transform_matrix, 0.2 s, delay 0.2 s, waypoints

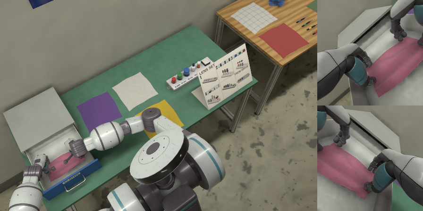R 680 271 62, 0 -1 -100, 99 11 0, 46, tips 21 25 153, 30 91 154, 6 91 155. L 690 458 62, 0 1 -100, -98 21 0, 46, tips 21 -24 153, 30 -91 155, 6 -91 155. Base. Camera -260 201 1742, 46 -27 -85, -57 -82 -5
right matrix: -0.108 0.994 -0.002 0.680 0.994 0.108 -0.007 0.271 -0.007 -0.003 -1.000 0.062; gripper: 0.046; thumb: 0.021 0.025 0.153; index: 0.030 0.091 0.154; middle: 0.006 0.091 0.155
left matrix: -0.214 -0.977 0.001 0.690 -0.977 0.214 0.010 0.458 -0.010 0.001 -1.000 0.062; gripper: 0.046; thumb: 0.021 -0.024 0.153; index: 0.030 -0.091 0.155; middle: 0.006 -0.091 0.155
base: 0.000 0.000 0.000

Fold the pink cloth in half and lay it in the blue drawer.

right matrix: -0.109 0.994 0.003 0.680 0.994 0.109 0.001 0.270 0.001 0.003 -1.000 0.058; gripper: 0.047; thumb: 0.022 0.025 0.153; index: 0.030 0.091 0.155; middle: 0.006 0.092 0.154
left matrix: -0.213 -0.977 0.004 0.691 -0.977 0.213 0.011 0.458 -0.011 -0.001 -1.000 0.058; thumb: 0.021 -0.025 0.153; index: 0.030 -0.092 0.154
